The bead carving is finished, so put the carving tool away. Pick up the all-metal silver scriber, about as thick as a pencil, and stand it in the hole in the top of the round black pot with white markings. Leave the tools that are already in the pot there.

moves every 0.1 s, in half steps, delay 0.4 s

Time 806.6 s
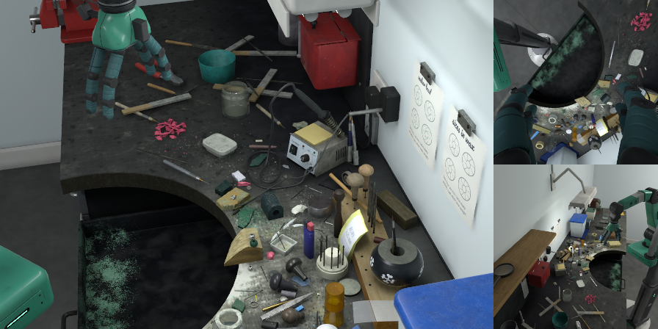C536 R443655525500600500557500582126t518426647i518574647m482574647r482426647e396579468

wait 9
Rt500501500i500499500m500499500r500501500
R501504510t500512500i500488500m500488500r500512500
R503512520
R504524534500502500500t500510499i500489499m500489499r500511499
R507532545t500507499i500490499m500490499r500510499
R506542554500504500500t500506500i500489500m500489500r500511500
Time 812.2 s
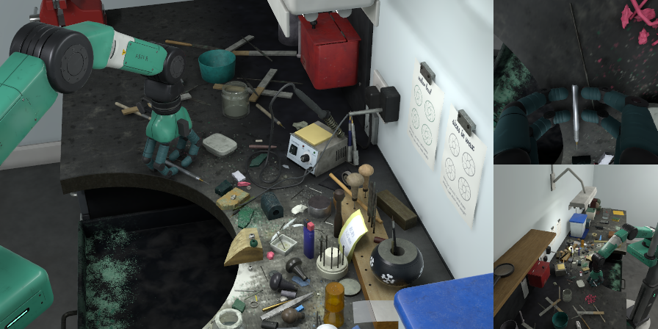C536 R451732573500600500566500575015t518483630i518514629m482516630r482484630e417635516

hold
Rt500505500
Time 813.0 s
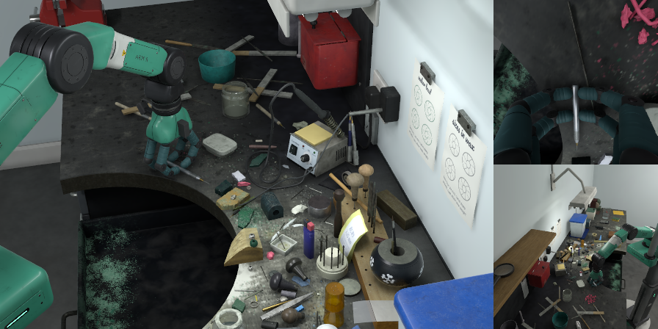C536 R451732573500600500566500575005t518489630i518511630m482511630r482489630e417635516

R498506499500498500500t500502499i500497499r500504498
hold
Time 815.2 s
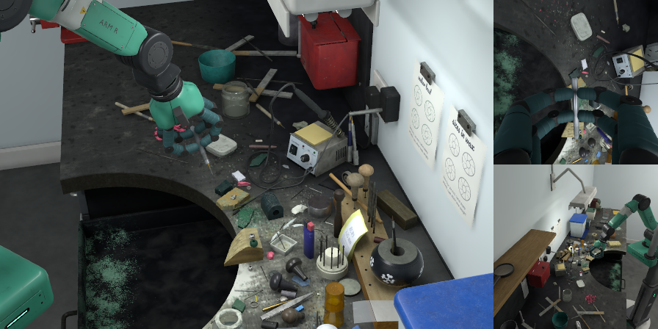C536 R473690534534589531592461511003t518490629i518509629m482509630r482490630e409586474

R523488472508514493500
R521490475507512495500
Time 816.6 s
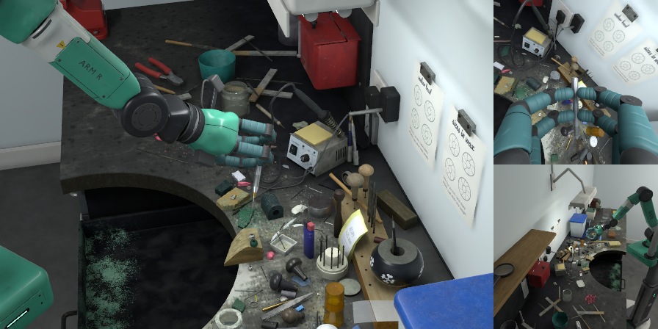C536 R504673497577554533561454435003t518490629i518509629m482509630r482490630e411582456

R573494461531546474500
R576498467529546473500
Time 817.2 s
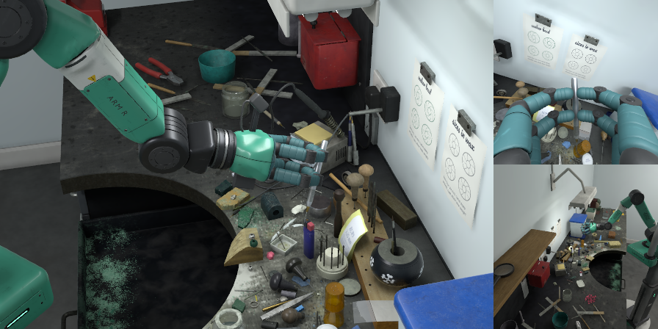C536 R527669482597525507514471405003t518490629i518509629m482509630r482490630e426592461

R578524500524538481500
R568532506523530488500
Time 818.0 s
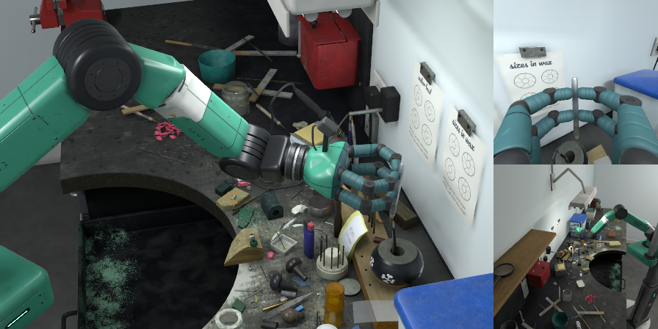C536 R553676478594506466466502406003t518490629i518509629m482509630r482490630e446621475

hold
hold
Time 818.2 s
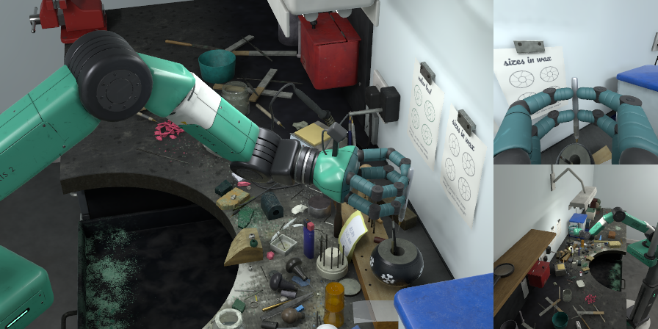C536 R555678478594506465465502406003t518490629i518509629m482509630r482490630e447623475

R500504500
R499510502
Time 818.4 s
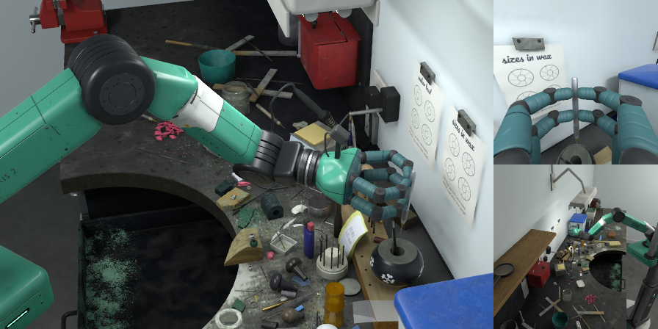C536 R555679478594505466465502406003t518490629i518509629m482509630r482490630e447623475

R501518503
R501522503
R502526501502500501500
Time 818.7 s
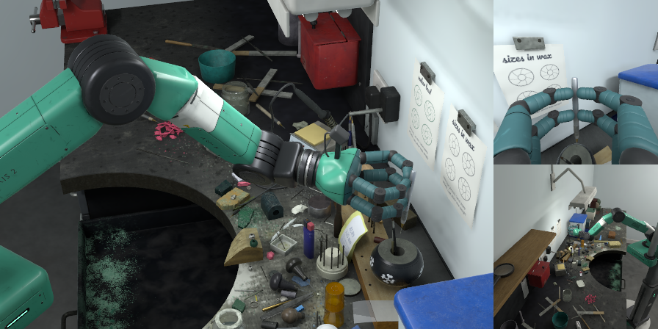C536 R555679478594505466466502406003t518490629i518509629m482509630r482490630e447623475

R503528502503500499500
R503528502
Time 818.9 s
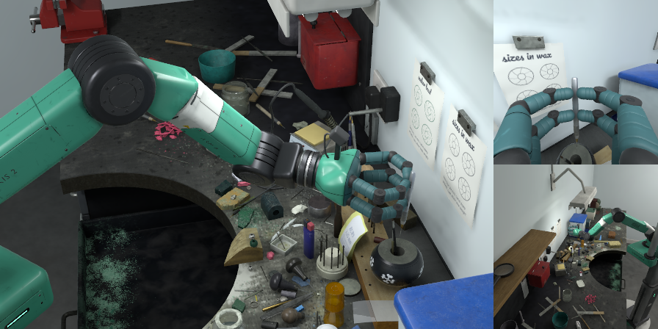C536 R555680478594506466466502406003t518490629i518509629m482509630r482490630e448624476

R503526504
R501526503
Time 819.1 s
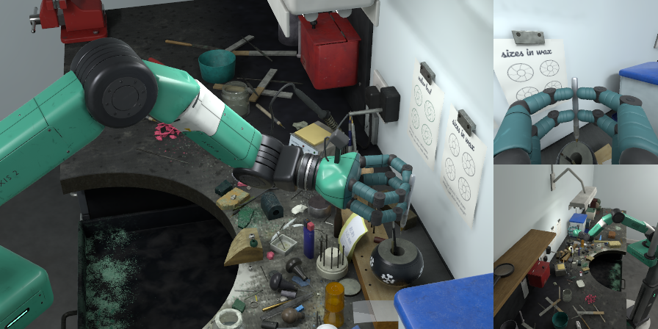C536 R555682479594506466466502406003t518490629i518509629m482509630r482490630e448626476

R501526503
R499528502
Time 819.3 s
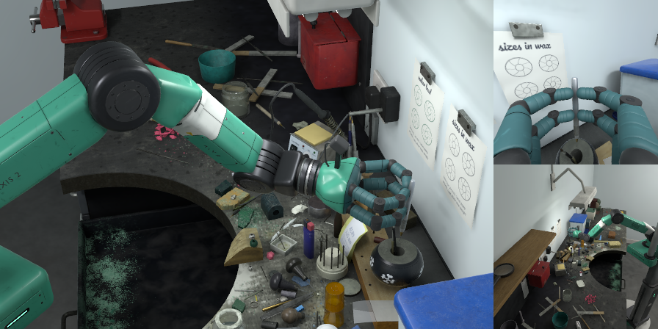C536 R556685479594506466466504406003t518490629i518509629m482509630r482490630e449628477

R499528502
R499526502
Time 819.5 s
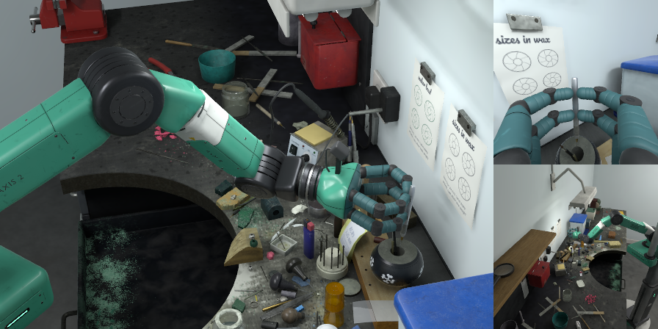C536 R556688479594506466466504406003t518490629i518509629m482509630r482490630e450630477

R499526502
R499526502
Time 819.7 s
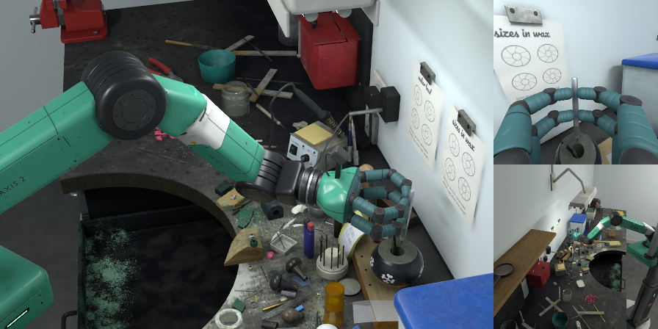C536 R556691479594506466466504406003t518490629i518509629m482509630r482490630e451632478

R500522500
R498518499
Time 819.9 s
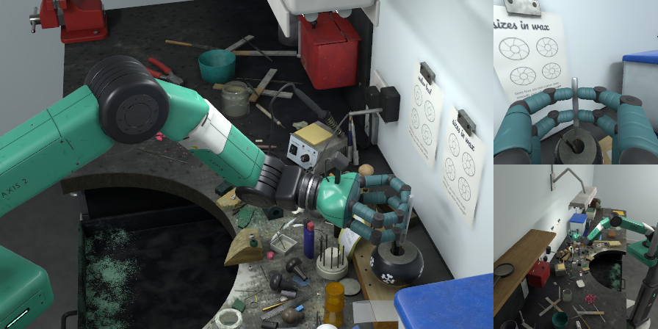C536 R556693480594506466466504406003t518490629i518509629m482509630r482490630e451634478

R498516499
R500512500
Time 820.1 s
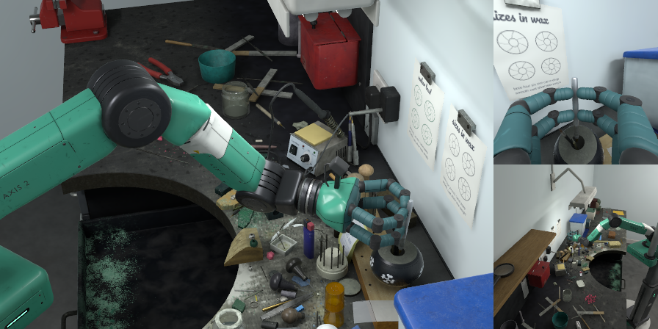C536 R556696480594506466466504406003t518490629i518509629m482509630r482490630e452636478

R502508501
R500504500
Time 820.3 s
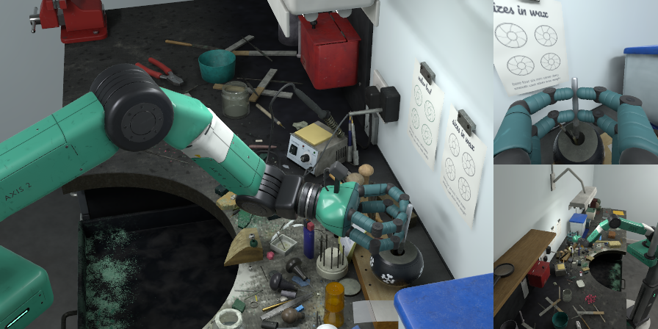C536 R556698480594506466466504406003t518490629i518509629m482509630r482490630e452637479

hold
hold
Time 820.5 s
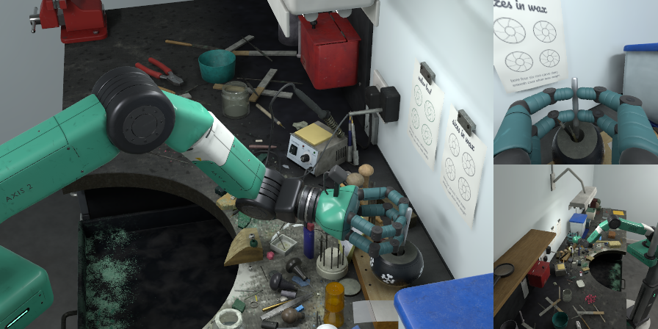C536 R555699480594506466466504406003t518490629i518509629m482509630r482490630e452638479

hold
Rt500502500i500493495m500495498r500508495
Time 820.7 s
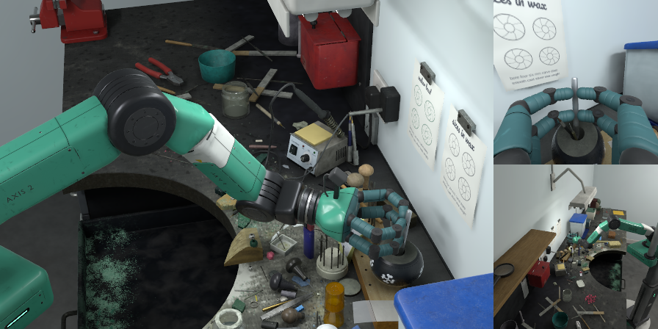C536 R556700480594506466466504406003t518490629i518509629m482509630r482490630e453639479

Rt500501500i500498499m500499500r500502499
Rt500499500i500501500m500501500r500499500
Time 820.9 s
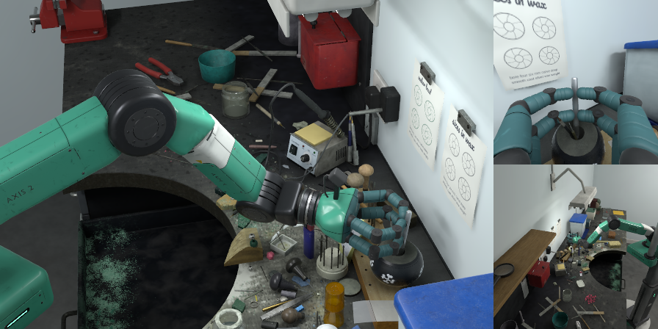C536 R555700480594506466466504406003t518490630i518509629m482509630r482490630e453639479

Rt500496500i500504500m500504500r500496500
Rt500494500i500506500m500507500r500494500
Rt500493500i500508500m500508500r500492500
Rt500495501i500506501
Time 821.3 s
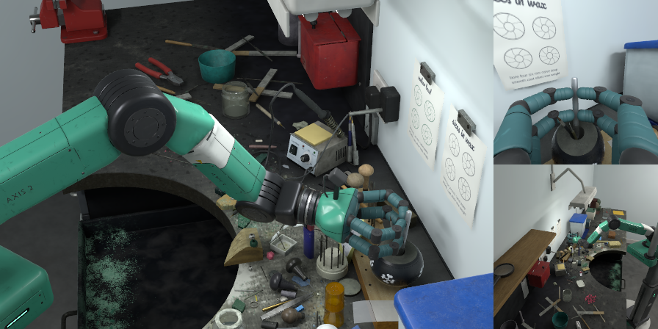C536 R555700480594506466466504406004t518490630i518509630m482509630r482490630e453639479

Ri500504501m500504501
hold
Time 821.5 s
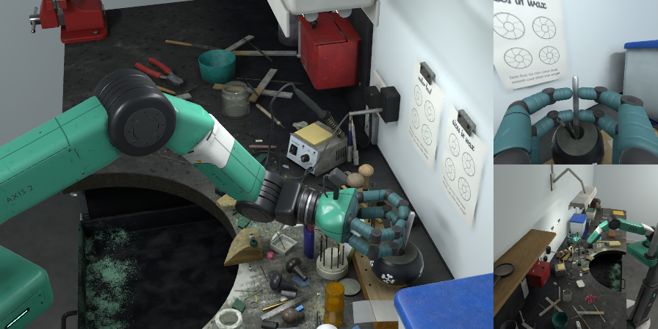C536 R555700480594506466466504406010t518486630i518512629m482512630r482487630e453639479

hold
R500498500i500501500
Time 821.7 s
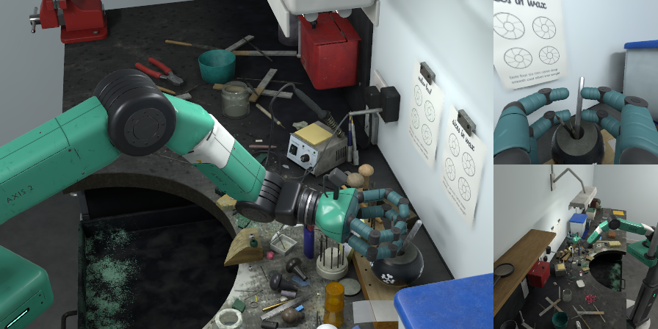C536 R555700480594506466466504406019t518482630i518517630m482517630r482482630e453639479

R500486500
R500468500
R494444503
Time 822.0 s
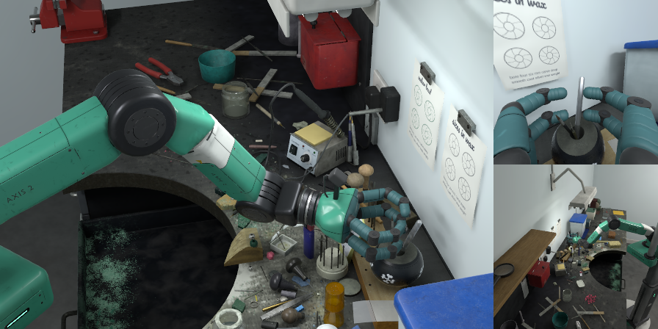C536 R555700480594506466466504406021t518481631i518518630m482519631r482481630e453639479

R484426505
R464416512
R444420519t500493500i500507500m500507500r500493500
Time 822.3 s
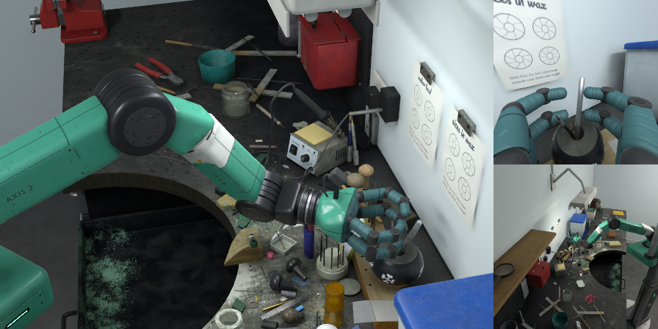C536 R556698480594506466466504406021t518481631i518519630m482519631r482481630e452637479

R424434529t500486501i500514501m500514501r500486501
R413452532
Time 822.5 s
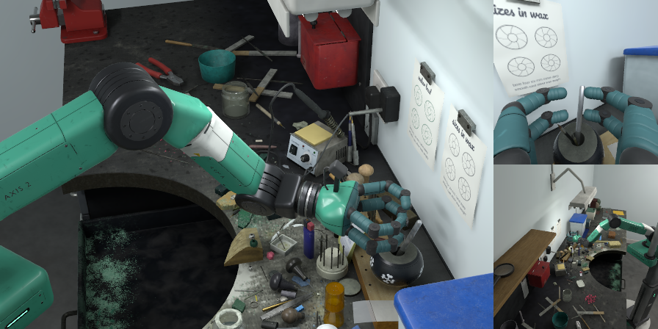C536 R555692480594506466466503406022t518481631i518519630m482519631r482481630e450631478

R413472532i500509501r500492501
R423484528
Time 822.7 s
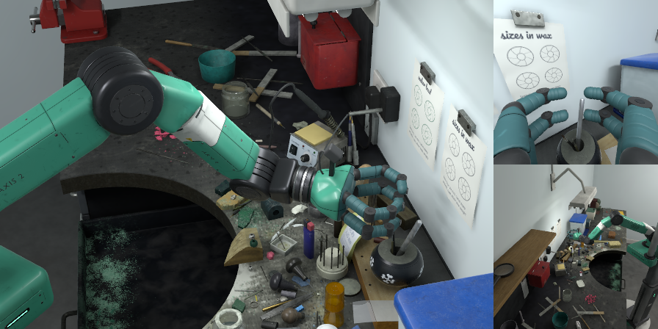C536 R551684481594506466466504406022t518481631i518519630m482519631r482481630e445623478

R442492522
R459496516
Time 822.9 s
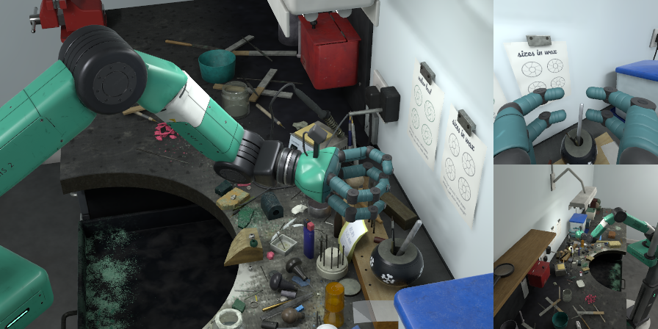C536 R543678484594506466466504406040t518472631i518527631m482527631r482473631e440616480

R480500507
hold
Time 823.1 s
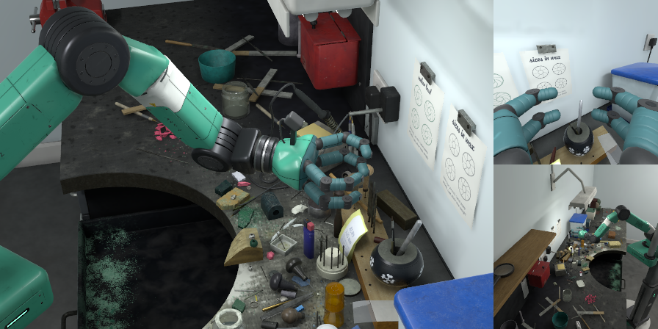C536 R533675488594506466466504406049t518467632i518533631m482532632r482468631e435612482

R500500500
hold
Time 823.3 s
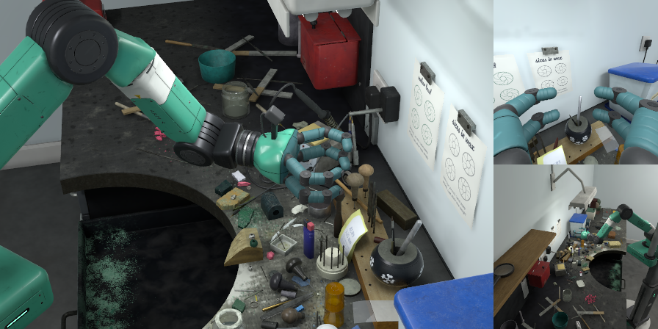C536 R528675490594506466466504406050t518467632i518533632m482532632r482468632e433611484

hold
hold
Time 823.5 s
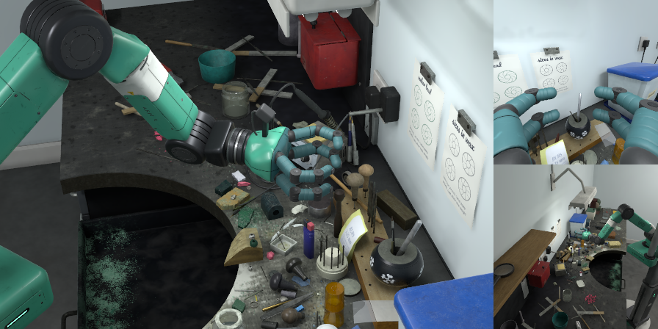C536 R527675490594506466466504406050t518467632i518533632m482532632r482468632e433610484

hold
hold
